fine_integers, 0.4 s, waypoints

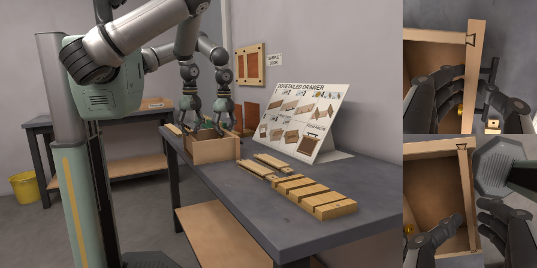R 318 70 915, -7 0 -100, -96 -27 6, 21, tips 0 -20 145, 23 18 146, 0 19 146, -23 19 146. L 455 150 885, -6 -2 -100, 96 29 -6, 12, tips 0 17 144, 23 -13 146, 0 -13 146, -23 -13 146. Base. Camera 419 -988 1141, -5 97 -22, 100 4 -7
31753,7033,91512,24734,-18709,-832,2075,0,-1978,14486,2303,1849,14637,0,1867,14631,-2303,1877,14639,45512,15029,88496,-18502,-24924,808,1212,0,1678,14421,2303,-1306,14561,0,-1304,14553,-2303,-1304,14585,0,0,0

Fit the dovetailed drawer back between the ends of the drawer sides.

29200,5993,92012,20568,-23270,-514,1204,0,-1637,14484,2303,1506,14637,0,1523,14630,-2303,1556,14639,45555,14993,88416,-18483,-24914,800,0,0,-531,13417,2303,28,13990,0,80,13965,-2303,-93,14081,10,-14,0
